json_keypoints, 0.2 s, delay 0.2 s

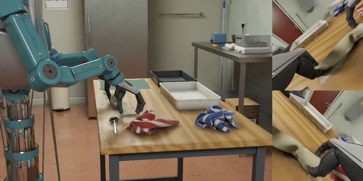R 463 -113 22, -4 5 -100, 99 10 -4, 53, tips 15 13 125, 21 81 126, 4 81 125. L 414 109 18, 0 -7 -100, -99 -10 0, 0, tips 14 -36 125, 17 -50 125, 4 -48 126. Base. Camera 292 -1652 437, 13 97 -21, 99 -13 -1
{"right": {"points": [468.0, -119.6, 141.8, 426.8, -117.1, 23.4, 499.2, -109.9, 20.7], "thumb": [15.3, 13.3, 124.5], "index": [21.1, 81.0, 125.6], "middle": [4.0, 81.2, 125.5]}, "left": {"points": [413.4, 117.8, 138.0, 403.9, 107.9, 18.4, 423.8, 110.0, 18.3], "thumb": [14.2, -35.6, 125.2], "index": [17.0, -50.2, 125.3], "middle": [4.4, -47.6, 126.0]}, "base": [0.0, 0.0, 0.000]}

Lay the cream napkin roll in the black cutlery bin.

{"right": {"points": [467.2, -118.5, 136.1, 428.9, -115.5, 17.5, 495.7, -110.8, 15.0], "thumb": [15.3, 17.0, 124.5], "index": [21.1, 78.0, 125.6], "middle": [4.0, 79.2, 125.5]}, "left": {"points": [413.2, 118.1, 136.2, 403.5, 108.2, 16.6, 423.4, 110.2, 16.5], "thumb": [17.2, -57.3, 117.3], "index": [19.1, -35.7, 119.8], "middle": [4.6, -39.8, 121.3]}, "base": [-0.1, 0.0, 0.000]}
